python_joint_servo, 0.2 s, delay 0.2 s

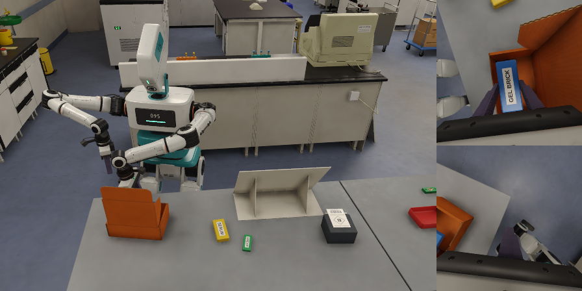R joints 123 56 -120 137 -78 76 -45, 310 -210 142, 0 0 -100, -86 -50 0, 0. L joints 98 -1 -105 68 -81 93 -19, 485 14 112, -2 24 -97, 100 6 -1, 57. Torso joints 308. Base. Camera 1526 520 1164, -83 -12 -55, -15 99 1
right.servo_j([2.151, 0.972, -2.088, 2.383, -1.365, 1.330, -0.794])
right.gripper.move(0.000)
left.servo_j([1.717, -0.016, -1.826, 1.193, -1.411, 1.620, -0.336])
left.gripper.move(0.057)
torso.move(0.308)
base.move(0.000, 0.000, 0.000)

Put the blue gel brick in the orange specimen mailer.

left.servo_j([1.606, -0.048, -1.890, 1.124, -1.485, 1.524, -0.357])
left.gripper.move(0.047)
